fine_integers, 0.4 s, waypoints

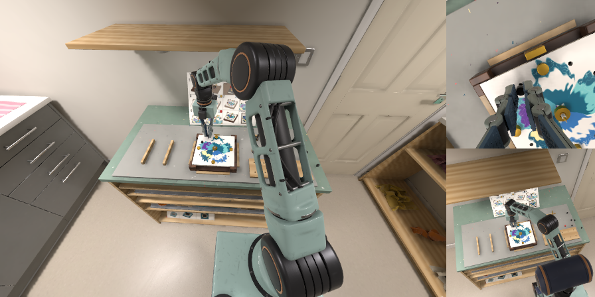R 559 255 952, 0 -1 -100, -16 -99 1, 11. Base. Camera -3 140 1491, 65 4 -76, 6 -100 0
55931,25460,95212,31250,-2518,-32,1125,0,0,0

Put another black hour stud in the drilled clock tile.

55890,25455,94083,31247,-2512,-45,656,10,-6,0
